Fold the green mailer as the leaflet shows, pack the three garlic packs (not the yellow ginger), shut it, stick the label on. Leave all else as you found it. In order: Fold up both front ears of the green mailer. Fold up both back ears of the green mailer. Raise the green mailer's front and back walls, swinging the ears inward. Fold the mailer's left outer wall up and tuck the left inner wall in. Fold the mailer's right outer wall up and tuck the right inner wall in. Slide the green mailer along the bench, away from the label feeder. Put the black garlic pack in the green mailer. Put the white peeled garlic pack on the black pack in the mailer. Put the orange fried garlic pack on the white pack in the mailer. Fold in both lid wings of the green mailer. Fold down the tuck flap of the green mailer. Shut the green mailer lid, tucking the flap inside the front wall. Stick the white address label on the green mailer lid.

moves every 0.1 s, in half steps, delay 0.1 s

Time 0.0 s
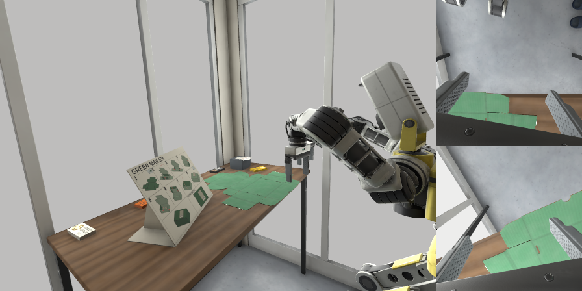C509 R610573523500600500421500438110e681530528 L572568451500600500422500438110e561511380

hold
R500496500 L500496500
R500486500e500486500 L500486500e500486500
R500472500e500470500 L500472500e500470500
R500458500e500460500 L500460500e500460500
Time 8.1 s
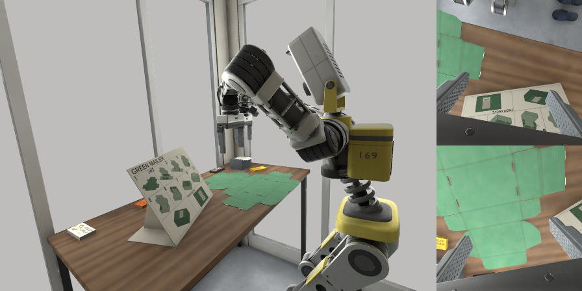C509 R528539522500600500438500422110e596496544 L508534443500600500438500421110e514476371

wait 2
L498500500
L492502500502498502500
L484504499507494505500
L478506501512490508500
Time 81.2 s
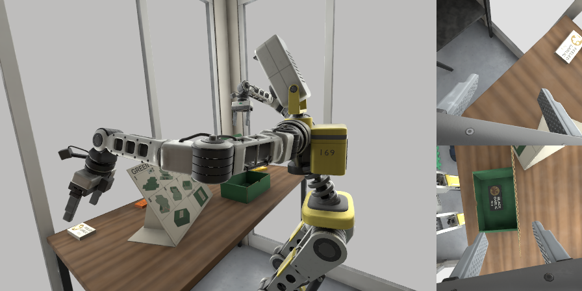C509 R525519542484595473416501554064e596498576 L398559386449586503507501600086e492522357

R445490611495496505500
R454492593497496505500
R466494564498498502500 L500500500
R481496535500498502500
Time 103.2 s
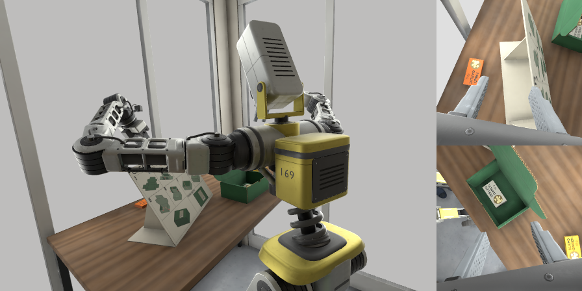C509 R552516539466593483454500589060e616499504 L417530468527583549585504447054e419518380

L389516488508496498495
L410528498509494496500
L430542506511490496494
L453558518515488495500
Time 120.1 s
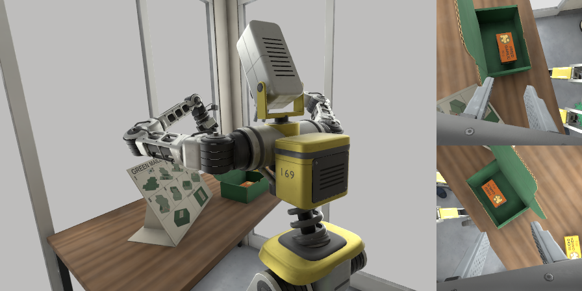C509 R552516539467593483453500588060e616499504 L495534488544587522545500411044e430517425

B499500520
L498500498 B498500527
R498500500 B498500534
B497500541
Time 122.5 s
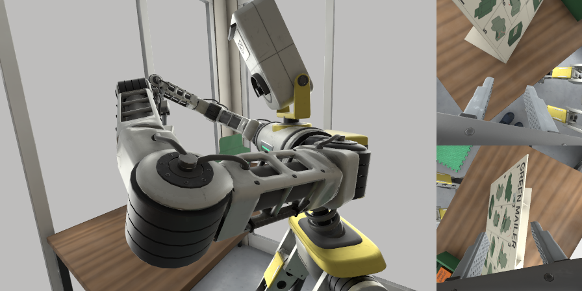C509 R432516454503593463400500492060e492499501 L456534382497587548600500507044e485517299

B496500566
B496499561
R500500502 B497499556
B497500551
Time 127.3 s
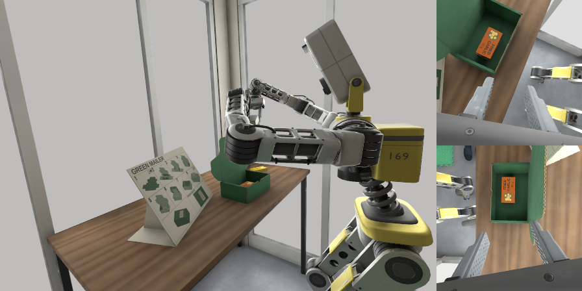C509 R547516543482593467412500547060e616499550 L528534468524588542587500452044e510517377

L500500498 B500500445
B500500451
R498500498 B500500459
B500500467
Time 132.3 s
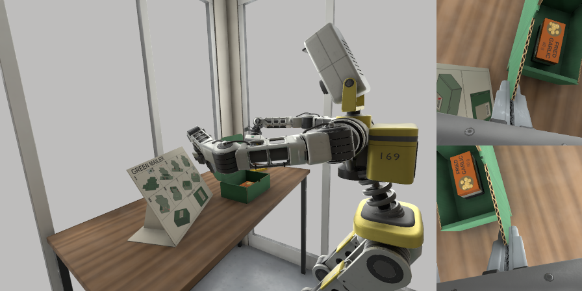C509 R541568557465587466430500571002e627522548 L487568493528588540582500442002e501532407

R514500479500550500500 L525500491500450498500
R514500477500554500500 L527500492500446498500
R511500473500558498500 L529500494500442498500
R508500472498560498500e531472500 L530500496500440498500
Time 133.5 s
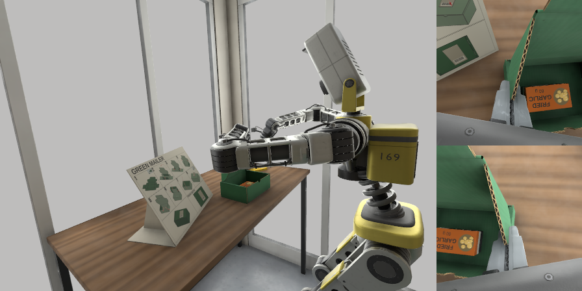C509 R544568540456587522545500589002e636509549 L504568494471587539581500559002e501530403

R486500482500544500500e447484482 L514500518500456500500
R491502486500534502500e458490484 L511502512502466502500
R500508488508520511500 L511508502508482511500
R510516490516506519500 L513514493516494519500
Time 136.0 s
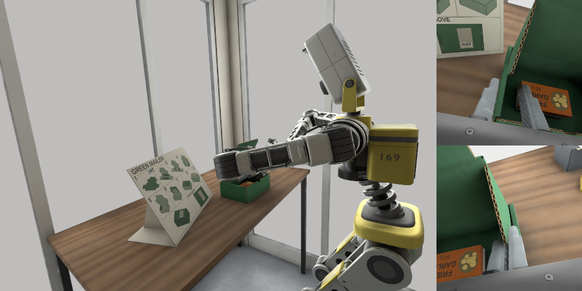C509 R547577533436554555566501576002e628516548 L518577485439559552565500576030e502538406

L460446465465540509500
L457430499458552513507
L457422519452558514500e502414471
L458420523450560516508
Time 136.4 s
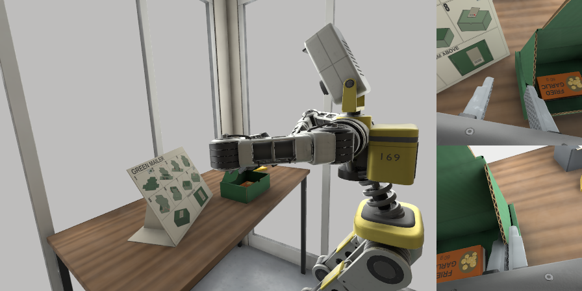C509 R547577533436554555566501575002e628516548 L510565480450569552584524549045e500526391

L462422526452560516500
L470424531452560514508
L480426541450562514500
L489428547450562516507
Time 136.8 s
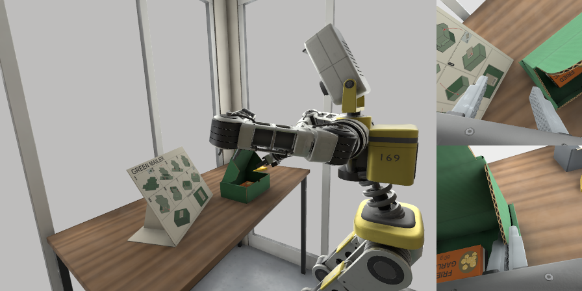C509 R547577533436554555566501575002e628516548 L502545488465584542590543489061e502508396

L499432553452560516500
L508440558458554515500
L525466562469538510500
L542492565483522508500
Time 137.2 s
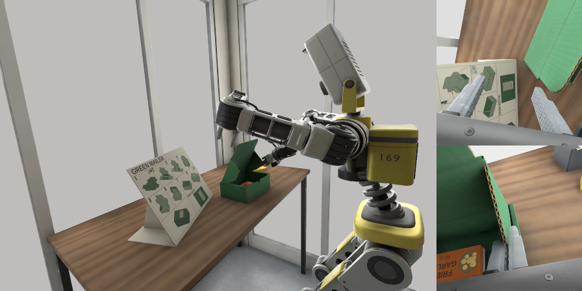C509 R547577533436554555566501575002e628516548 L503534498469591529574542448068e506500410

L552510563
L552516557498502502503
L541514541500500500500
L526510525
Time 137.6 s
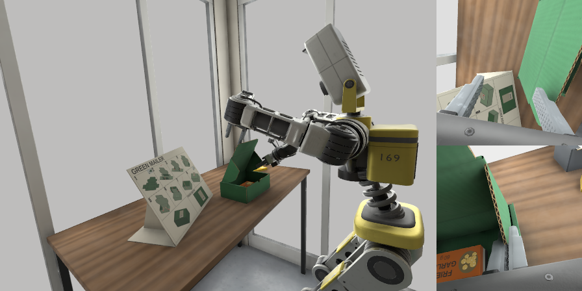C509 R547577533436554555566501576002e628516548 L514535511469591526569540440071e513498426

L511506512
hold
hold
hold
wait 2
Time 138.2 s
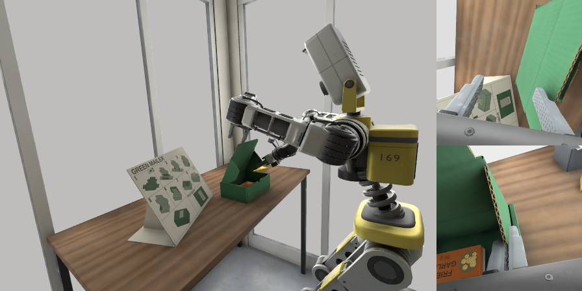C509 R547577533436554555566501575002e628516548 L516536513469591526570541441071e515498430

L516514487
L532528475
L533542473500500498500
L526554478495500495496
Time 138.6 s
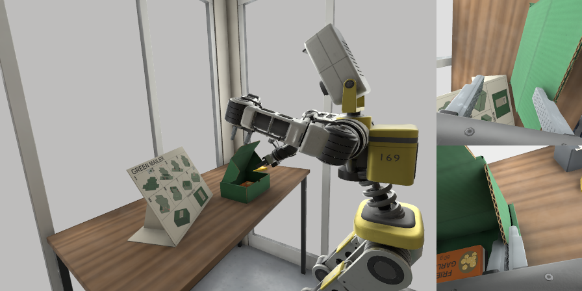C509 R547577532436554555565501576002e628517548 L520540510469591527570541441070e514499428

L516566487489500488500
L507574494484500481490
L504572497481500479500
L500566500481500479493
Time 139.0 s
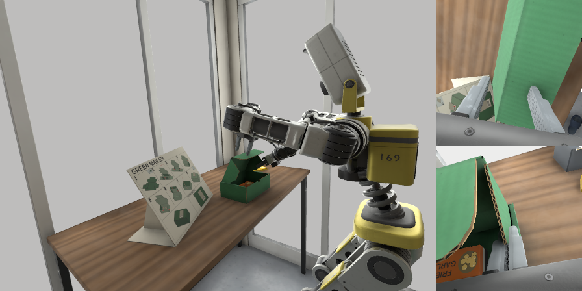C509 R547577533436554555566501575002e628517548 L523552507478596519573529438055e512504428

R500498500 L498552502484500481500
L493538506487500484500
L491528506489500488500
L493520506492500491500
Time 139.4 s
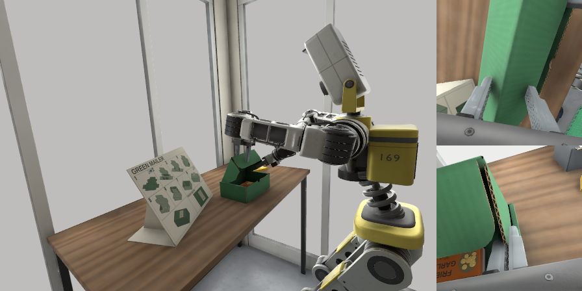C509 R547577533437554555566501575002e628517548 L523561508491599508576512436049e513511433

L495514503
hold
L498508500500500500497
L498508500500500500496
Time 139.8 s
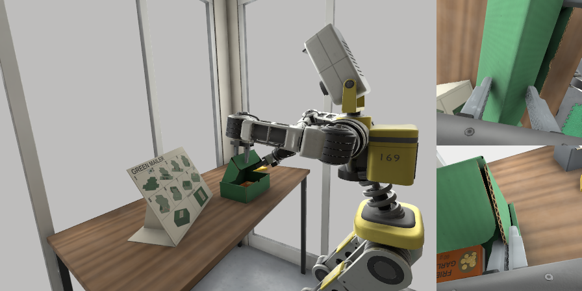C509 R547577533437554555566501575002e628516548 L522562509493600506576509436049e513512434

L498508500500500500509
hold
hold
hold
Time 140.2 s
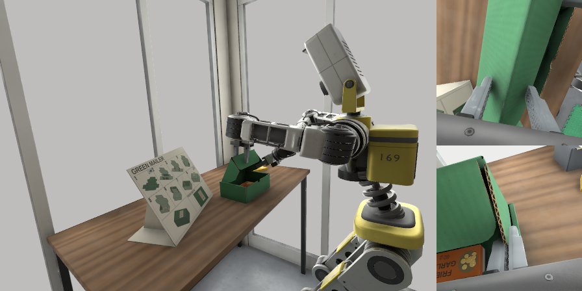C509 R547577533437554555566501575002e628517548 L522563509493600506576509436048e513512434

R500500500500500500524
hold
hold
hold
R504500497
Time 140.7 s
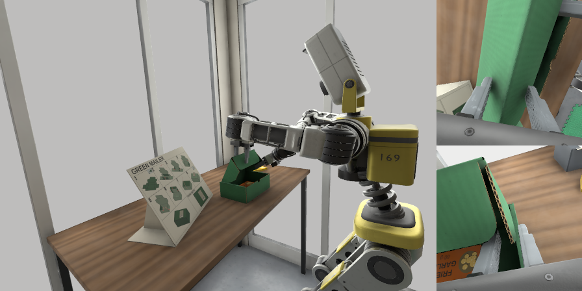C509 R547577533436554555566501575026e628516548 L522563509493600506576509436048e513512434

R513502491498500498500
R525502481495500495500
R539502470492500491500e506492499
R548498484481496486500e549480508
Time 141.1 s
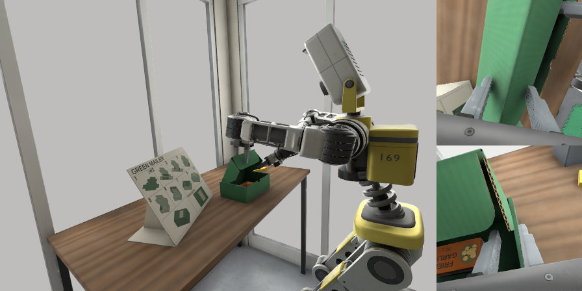C509 R550577530438557553566501575026e629516548 L522563509493600506576509436048e513512434

R555490519459488480500e628466515
R556480542447482478503e662466505 L500506498
R547474541445482483500e644482493 L503508495501500504500
R539474539450482484500e604510489 L507512493503500505500
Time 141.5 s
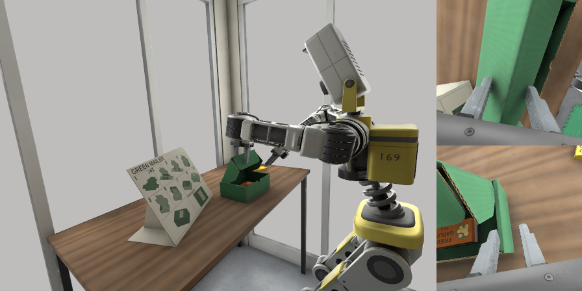C509 R562574533443578527559515579029e651511550 L522563508493600506576509436049e513512434

R538476545450484486500e582524489 L510516490506500507500
R541476559447488490500e561528489 L514522487508500511500
R533474573447498503500e545528491 L517526484511500514500
R515478585453512518503e531528494 L519530484513500516500
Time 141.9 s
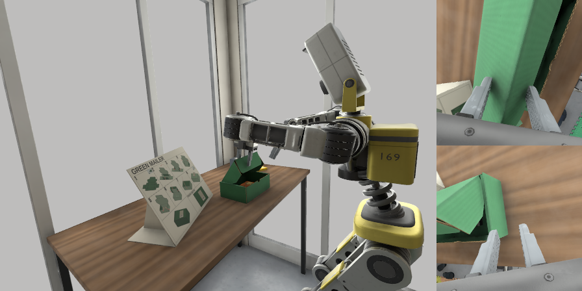C509 R570569545448585491555541573029e669514547 L525566506486598512575519436049e511512431

R497486597462526532500e527524492 L517532484513500514500
R484492610472542543500 L516532487511500514500e493504487
R476494619479554549504 L512532487509500513500e496500493
R474496622480558553500 L510528490508500511500
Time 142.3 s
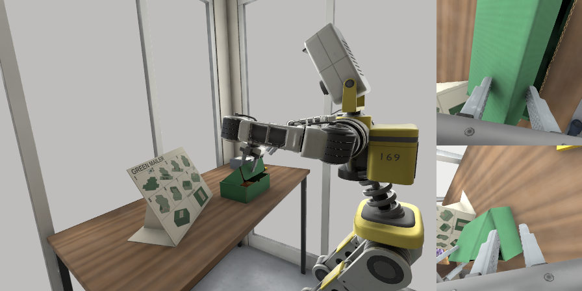C509 R569566567425565486553571546029e675520546 L529572503475594522572534439049e509512428

R478498619482558551500 L509526492506500507500
R482498610483554546500 L507524493503500505500
R482496600486548542500 L505520495
R483498597486546540500 L503518495500500502500
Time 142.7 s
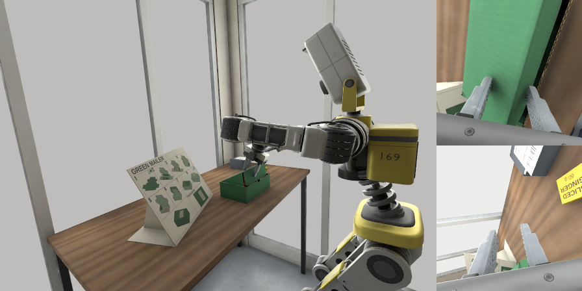C509 R566565592407534515536592516033e675527546 L531576501469591526570540441049e509513427

R484498593486544540500 L502516498
R489500584487540537500e467576497 L503514495495500495511
R493500563490532529500e470566494 L507510493487500486500
R494498540491520518500 L510506490481500477516
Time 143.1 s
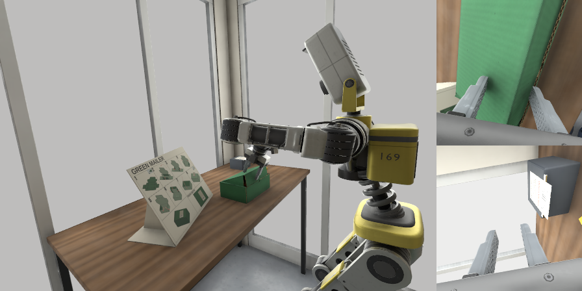C509 R564565612410511541512599500033e670541546 L531579501471592525570538440060e509514428

R495500517496510509500 L516506487478500474500
L514500489483500477500
L511500494489500486500
hold
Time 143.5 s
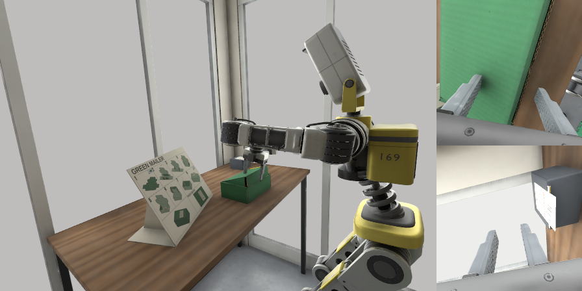C509 R563565615412507547506600496033e667548545 L534579498486598513575519436076e509516428

hold
hold
L504510497
L505518495
R500500500 L505524495
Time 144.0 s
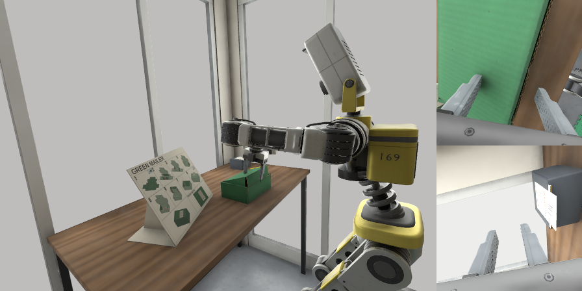C509 R563565615412507547506600497033e667548545 L534580498487598512575518436076e509517428

L503526495
L504526497
L502524498
L502522498
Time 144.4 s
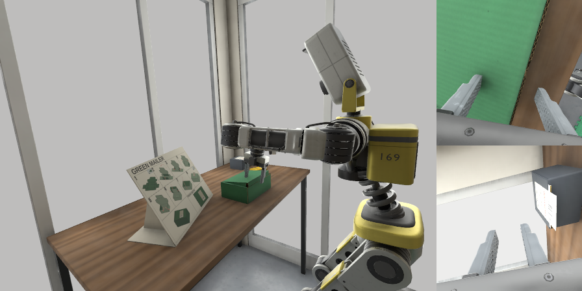C509 R563565615412507547506600496033e667548545 L535584497487598512575517436076e509519428

L500520498
L500516500
L500512500
hold
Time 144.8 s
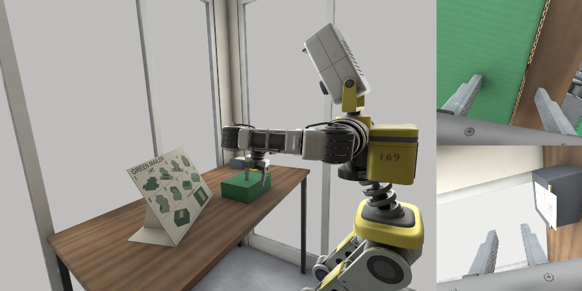C509 R563565615412507547506600497033e667548545 L535588497487598512575517436076e509521429

hold
R498514500 L500496500
R496528503 L500482500498500498497
R493552504 L495456503500500498500
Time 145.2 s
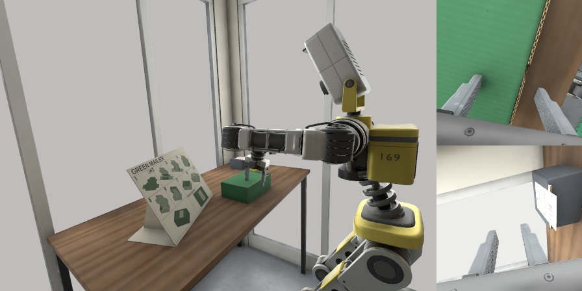C509 R563565615412507547506600497033e666549545 L535588497487598512575518436076e509521429

R491568504 L487438507503500493494
R485576507 L460442523512502479500
R478570511 L432456538519504463494
R465552517 L416466546524504456500
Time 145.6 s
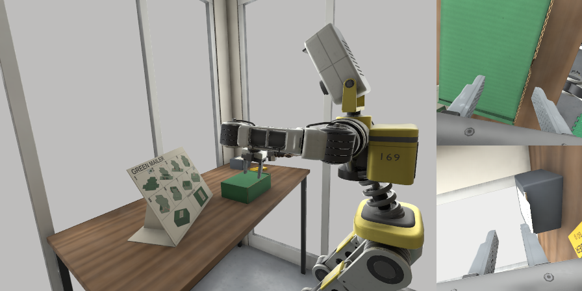C509 R561579617412507547506600496033e660556543 L532577499494599515576514436068e507518425

R458534523 L417470546524504456494
R461516520 L438478535520504467500
R469508517 L462486522512502479494
R480502512 L484494510506502491500
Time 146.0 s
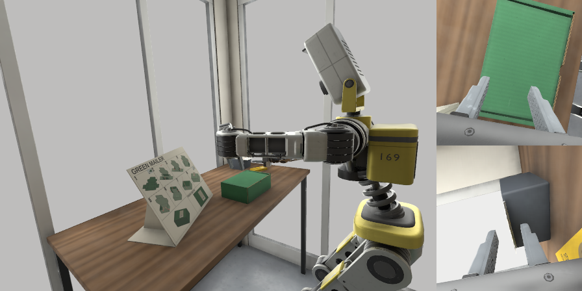C509 R553587620412507547506600497033e645559543 L515571508524592530576501435056e505524420

R487500507500500500494 L496498503502500498494
R495500503 L500500500500500502500
R498500500500500500494 L500500500500500502494
hold
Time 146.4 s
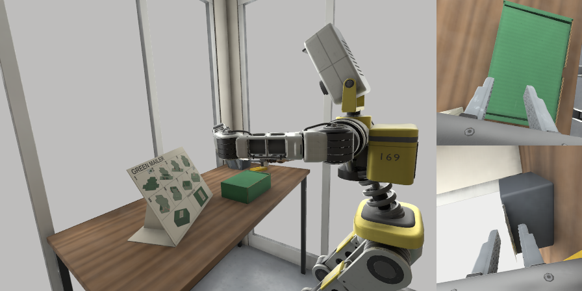C509 R550587622412507547506600497027e639558543 L513570510528591532576500435044e505525420

R500500500500500500494 L500500500500500500494
hold
R500500500500500500495 L502500500500500500494
hold
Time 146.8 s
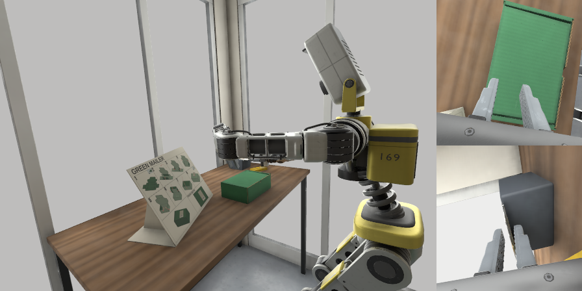C509 R550587622412507547506600497016e639558543 L513570510528591532576500435032e505525420

R500500500500500500497 L500500500500500500494
hold
R500500500500500500497 L500500500500500500494
hold
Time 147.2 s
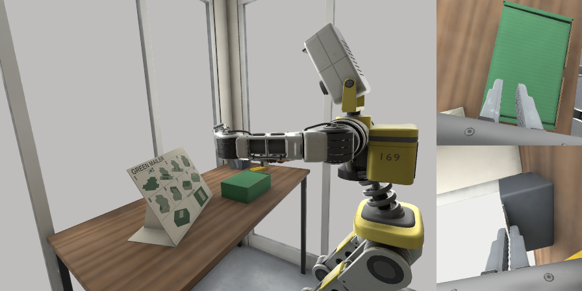C509 R550587622412507547506600497005e639558543 L513570510528591532576500435020e505525420

L500502500500500500496
hold
L498500500500500500497
hold
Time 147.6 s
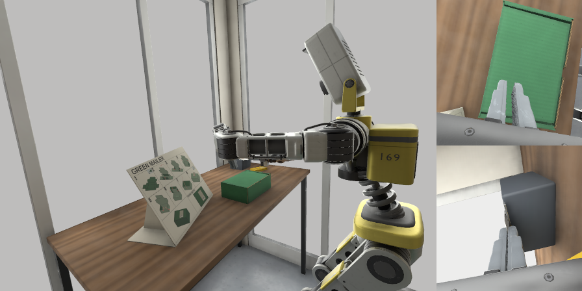C509 R550587622412506547505600497000e639558543 L513570510528591532576500435009e505525420

L500500502500500500497
R500504500
R500500500
R500496500
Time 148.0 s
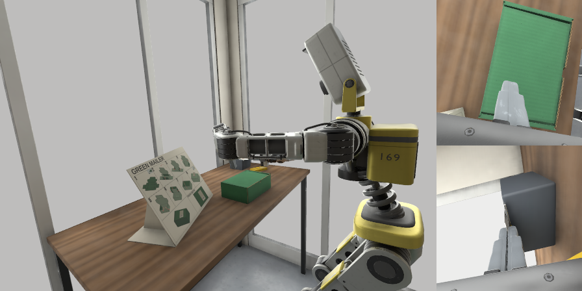C509 R550587622412506547505600497000e639558543 L513570510528591532576500435000e505525420

R500482500
R500466500
R500448498
R501434494
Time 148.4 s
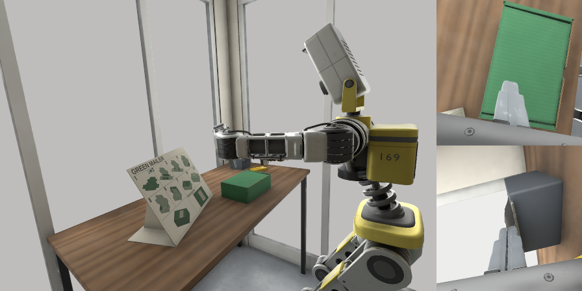C509 R549583622412507547506600497000e642557544 L513570510528591532576500435000e505525420

R501436477
R499450455
R496470429
R494482409
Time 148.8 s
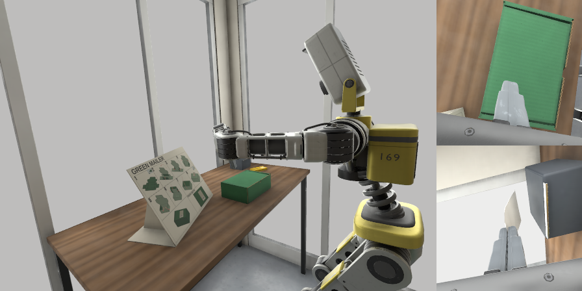C509 R550570617412507547506600496000e652553546 L513570510528591532576500435000e505525420

R496488399500502500500
R495488397
R495488395
R493488395
